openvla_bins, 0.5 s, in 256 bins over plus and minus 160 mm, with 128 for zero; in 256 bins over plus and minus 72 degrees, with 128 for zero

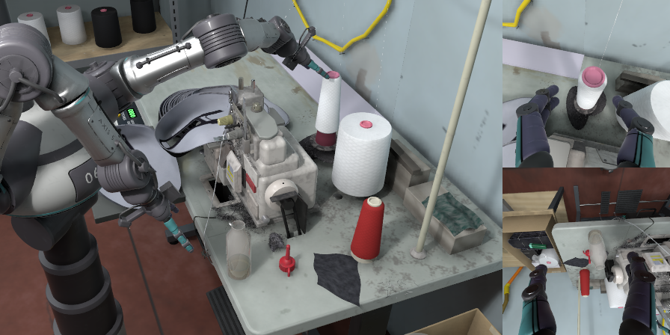R -126 108 971, 41 59 69, -41 -56 72, 83, tips 0 -50 96, 8 49 97, -8 49 97. L 158 -235 1325, 63 32 71, 50 53 -68, 59, tips 0 35 97, 8 -35 97, -8 -35 97. Camera 883, 0 -79 -61

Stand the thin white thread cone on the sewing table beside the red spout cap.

128 128 128 128 128 128 255 128 128 128 128 128 128 128 128 128 146 143 143 129 129 128 183 128 124 128 128 131 128 128 131 128
